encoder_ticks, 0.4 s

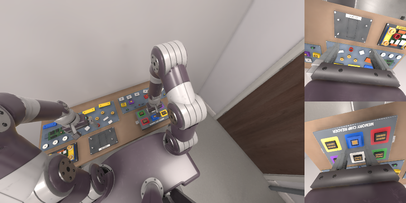R joints 1 14 29 127 0 10 -1, 314 -191 63, 0 0 -100, -1 100 0, 50. L joints 6 8 8 132 0 32 -6, 332 219 164, 0 0 -100, 0 100 0, 94. Torso joints 695. Base. Camera 4 -30 738, 49 -24 -84, -43 -90 0
2055,2203,2374,3496,2051,2163,2035,50,2118,2137,2142,3547,2044,2411,1981,94,695,0,0,2048

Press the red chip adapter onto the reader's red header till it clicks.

2075,2330,2299,3297,2048,2310,1977,50,2118,2137,2143,3547,2044,2411,1981,94,695,0,0,2048
